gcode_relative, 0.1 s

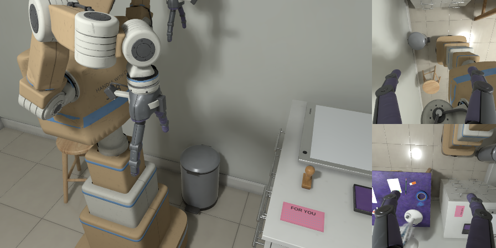R 406 -368 1246, 0 0 -100, 0 100 0, 126, tips 0 -74 146, 0 74 147. L 193 288 1246, 0 0 -100, 0 -100 0, 126, tips 0 75 146, 0 -74 147. Camera 677 -818 1691, -31 74 -60, 93 36 -3

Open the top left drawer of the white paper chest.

T1 G91 G1 X-0.1 Y-0.4 Z-0.1
T2 G91 G1 X3.2 Y0.1 Z-0.7 A-0.8 B-0.4 C0.8 S126.1
